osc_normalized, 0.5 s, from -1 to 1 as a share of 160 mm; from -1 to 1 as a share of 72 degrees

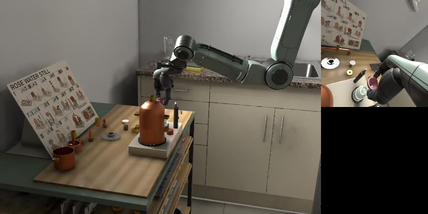R 573 14 1018, 3 -3 -100, 66 -75 4, 21, tips 20 28 148, 20 84 150, 8 54 76, -13 51 67. Base. Camera 222 1445 1504, 23 -91 -33, -97 -24 1

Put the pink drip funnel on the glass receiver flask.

[-0.019, 0.043, -0.063, 0.005, 0.004, -0.017, 0.89, 0.000, 0.000, 0.000, 0.000, 0.000, 0.000, 0.000, 0.000, 0.000, 0.000, 0.000, 0.000, 0.000, 0.000, 0.000]
